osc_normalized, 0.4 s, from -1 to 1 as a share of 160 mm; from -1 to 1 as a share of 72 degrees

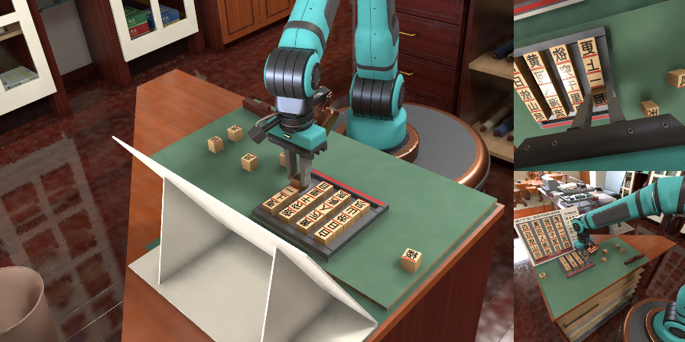R 566 354 773, 0 0 -100, 25 -97 0, 25. Camera 1037 1113 1430, -37 -73 -58, -86 51 -9

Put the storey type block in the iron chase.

[0.013, 0.001, -0.059, -0.002, 0.001, 0.000, 0.28]
